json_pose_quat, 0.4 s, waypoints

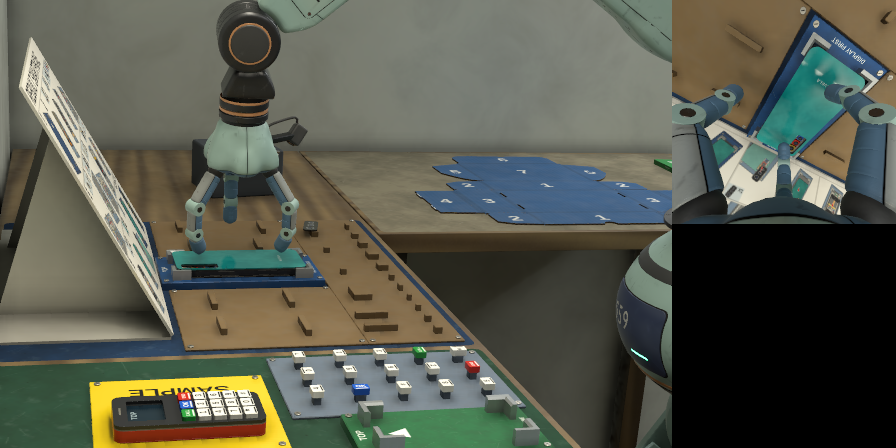R 562 -85 47, 1 -14 -99, -12 98 -14, 100, tips 0 -58 147, 50 29 146, -50 29 147. Base. Camera 622 1274 435, -13 -96 -26, -99 12 6
{"arm": {"position": [0.562, -0.085, 0.047], "rotation": [0.003, -0.060, 0.996, -0.070], "gripper": 0.100, "thumb": [0.000, -0.058, 0.147], "index": [0.050, 0.029, 0.146], "middle": [-0.050, 0.029, 0.147]}, "base": [0.000, 0.000, 0.000]}

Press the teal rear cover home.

{"arm": {"position": [0.563, -0.088, 0.048], "rotation": [0.003, -0.060, 0.995, -0.076], "gripper": 0.101, "thumb": [0.000, -0.058, 0.146]}}
